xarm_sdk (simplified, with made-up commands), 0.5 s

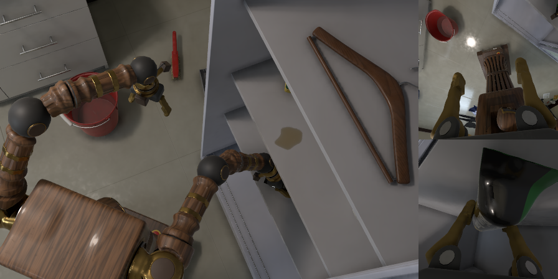R 521 -522 608, 3 -63 -78, 100 1 4, 48. L 467 -5 1027, 0 0 -100, 0 -100 0, 100. Camera -15 -337 2291, 33 9 -94, 37 -93 4
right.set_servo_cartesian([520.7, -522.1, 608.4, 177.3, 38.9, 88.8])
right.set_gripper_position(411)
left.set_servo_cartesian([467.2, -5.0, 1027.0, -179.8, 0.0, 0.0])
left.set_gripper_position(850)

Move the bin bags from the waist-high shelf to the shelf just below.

right.set_servo_cartesian([547.9, -554.6, 574.6, 175.4, 39.0, 91.5])
right.set_gripper_position(315)
left.set_servo_cartesian([467.0, -4.8, 1027.2, -179.8, 0.0, 0.0])
